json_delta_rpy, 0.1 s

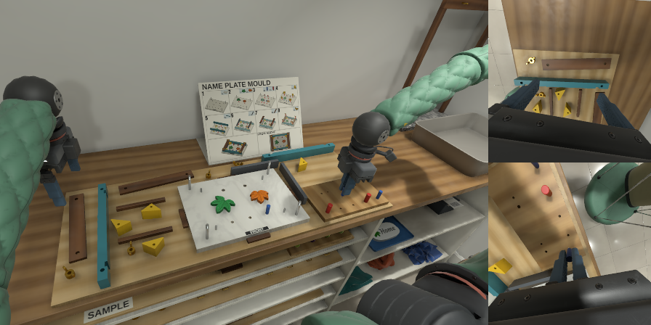R 472 26 113, 0 0 -100, -99 15 0, 11. L 608 750 184, 0 0 -100, 99 -15 0, 110. Camera 26 570 647, 73 -33 -60, -35 -93 9

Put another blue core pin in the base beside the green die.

{"right": {"position": {"x": 2.8, "y": 19.8, "z": 9.1}, "grip": 0.00}, "left": {"position": {"x": 0.2, "y": 0.3, "z": -0.4}}}
